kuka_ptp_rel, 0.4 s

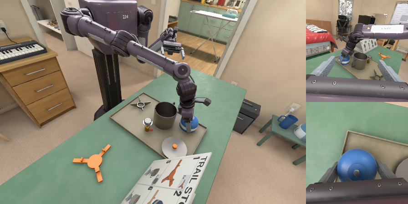R joints 86 -17 -138 15 -46 36 -63, 726 12 34, 29 17 -94, 50 -87 0, 89. L joints -7 2 36 144 -84 -11 -125, 430 156 247, 75 -65 -14, -65 -76 6, 110. Torso joints 672. Base. Camera 897 -468 575, -50 54 -67, 67 73 9

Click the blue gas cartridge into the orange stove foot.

R: PTP_REL {A1 1.48, A2 0.75, A3 1.28, A4 2.01, A5 -0.82, A6 -0.87, A7 -0.29}
R: GRIP(79.3)
L: PTP_REL {A1 0.10, A2 0.12, A3 0.06, A4 0.10, A5 -0.05, A6 0.05, A7 0.26}
SET_torso({t1 -0.8})
